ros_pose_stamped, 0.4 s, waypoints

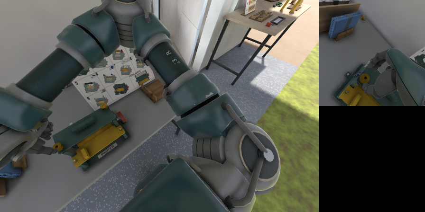R 392 162 192, 0 1 -100, 96 28 0, 40, tips 15 19 124, 24 74 125, 6 75 125, -10 40 66, -21 39 60. Base. Head -39 57. Camera 106 -45 547, 42 -35 -84, -63 -77 0
pose: {position: {x: 0.3917, y: 0.1618, z: 0.1920}, orientation: {x: -0.601, y: -0.799, z: -0.002, w: 0.002}}
gripper: {position: 0.0402}
thumb: {thumb_x: 0.0154, thumb_y: 0.0193, thumb_z: 0.1241}
index: {index_x: 0.0238, index_y: 0.0740, index_z: 0.1253}
middle: {middle_x: 0.0061, middle_y: 0.0749, middle_z: 0.1249}
ring: {ring_x: -0.0096, ring_y: 0.0402, ring_z: 0.0659}
little: {little_x: -0.0214, little_y: 0.0390, little_z: 0.0596}
base: {forward: 0.0000, left: 0.0000, turn_left: 0.000}
head: {pan: -0.685, tilt: 0.989}

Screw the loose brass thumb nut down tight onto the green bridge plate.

pose: {position: {x: 0.3914, y: 0.1615, z: 0.1719}, orientation: {x: -0.500, y: -0.866, z: -0.002, w: 0.001}}
gripper: {position: 0.0404}
thumb: {thumb_x: 0.0155, thumb_y: 0.0189, thumb_z: 0.1242}
middle: {middle_x: 0.0061, middle_y: 0.0745, middle_z: 0.1242}
little: {little_x: -0.0204, little_y: 0.0391, little_z: 0.0596}
base: {forward: -0.0001, left: 0.0001, turn_left: 0.000}
